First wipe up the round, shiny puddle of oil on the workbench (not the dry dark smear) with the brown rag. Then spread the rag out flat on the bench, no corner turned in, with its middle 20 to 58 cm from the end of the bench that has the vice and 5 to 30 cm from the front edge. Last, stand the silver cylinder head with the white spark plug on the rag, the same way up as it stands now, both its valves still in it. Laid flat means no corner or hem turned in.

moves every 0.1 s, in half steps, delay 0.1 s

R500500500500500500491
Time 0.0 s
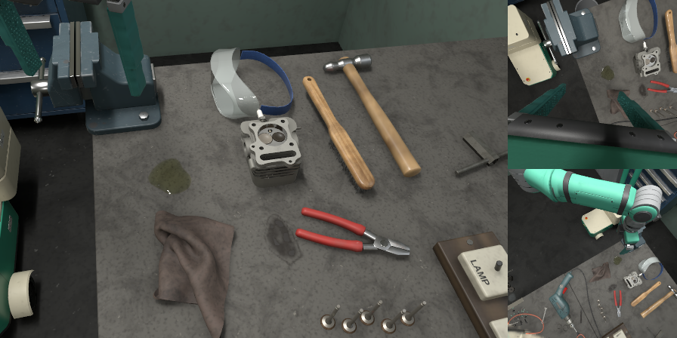C553 R454596351506600504597495477128e388529274

R508508491502508499500
R523518478503522497478
R539532463506536494500
R552544453509548489483
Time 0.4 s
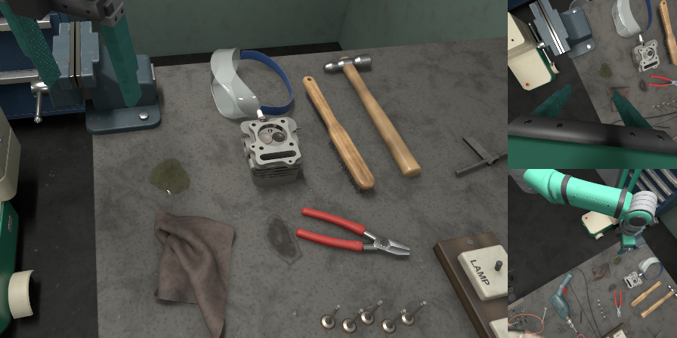C553 R460601346510599506590493457088e387532272

R558550443511558488500
R560552442511560488483
R561552441509560489500
R563552441509560489483
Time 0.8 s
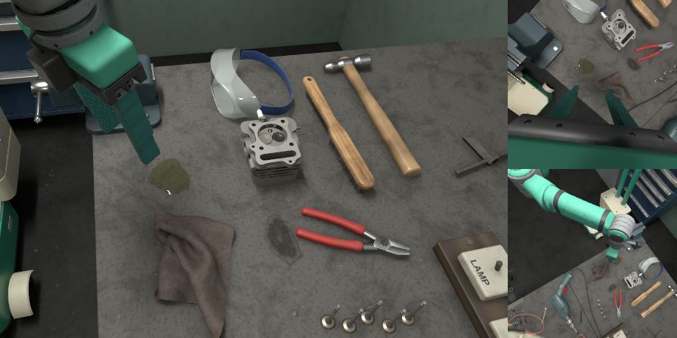C553 R472611334519598506566492426067e383540268

R563554441511560488500
R563552441510560486483
R562552443509560487500
R560550444509558487493
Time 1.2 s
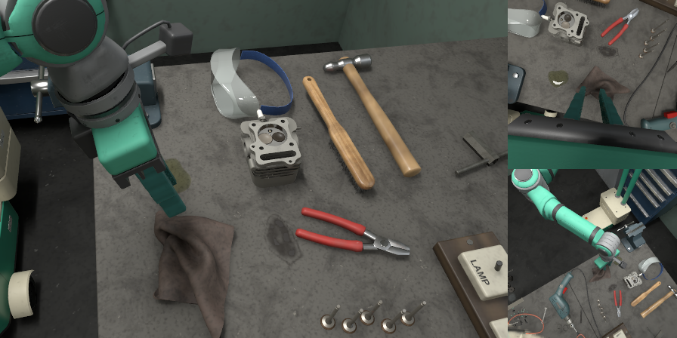C553 R487625320530595502521496402026e383549268

R550542453507548489500
R538532465506536492500
R523518480502522493500
R510508491
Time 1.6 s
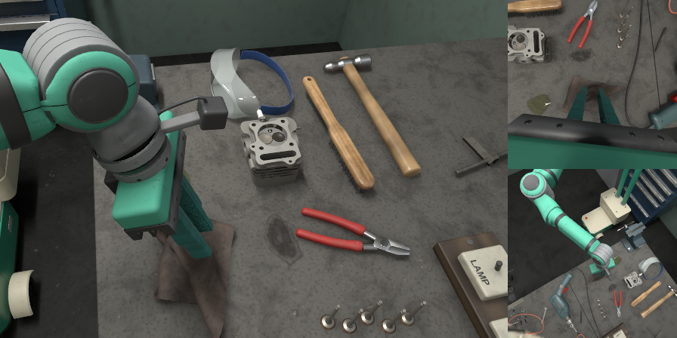C553 R494630314535594498498499400026e384555270

R502500499499502498500
hold
hold
hold
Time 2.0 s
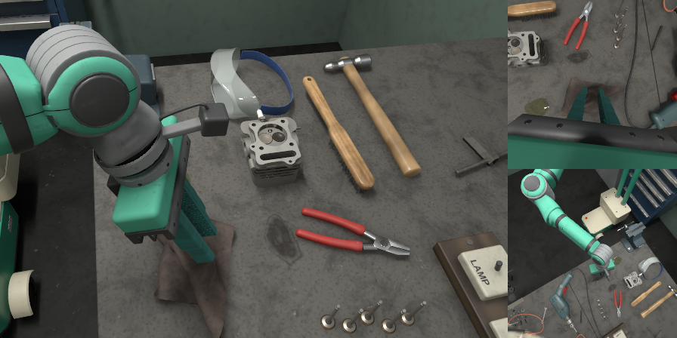C553 R494631314535594498497499400026e384555270

R510518499
R519536500
R521550502
R521552500
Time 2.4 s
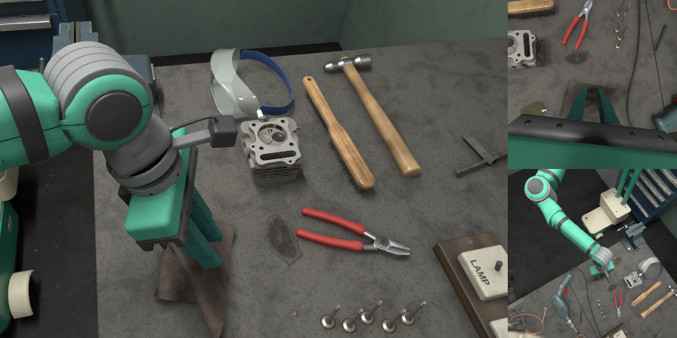C553 R497637314535594498497499400026e386559273

R517548501
R508538500
R504534501
R504528499
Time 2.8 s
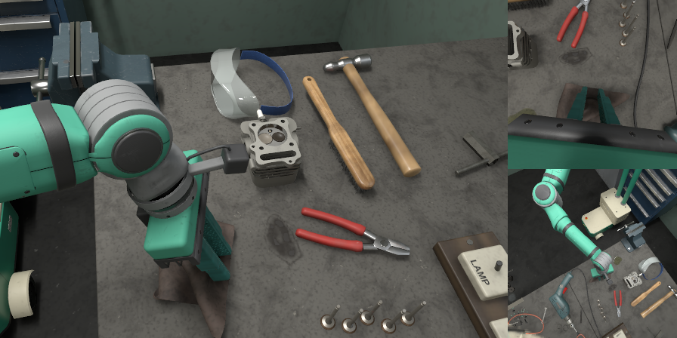C553 R500647314535594498497499400026e387563276

R500518500
hold
hold
R492510523501498502500
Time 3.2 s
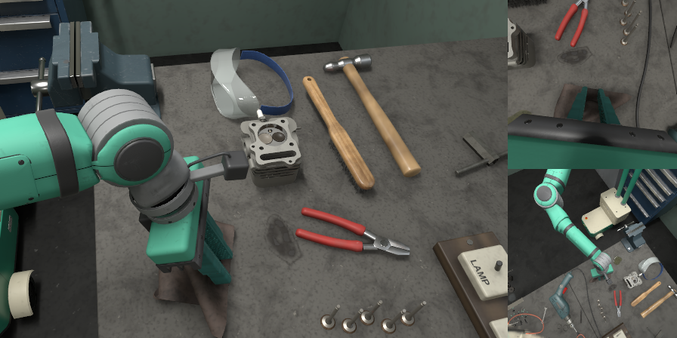C553 R500647314536593498497499400026e387564277

R484510549501494502500
R476510572501490502500
R473510582499488502500
R471510590499486502500e513514521
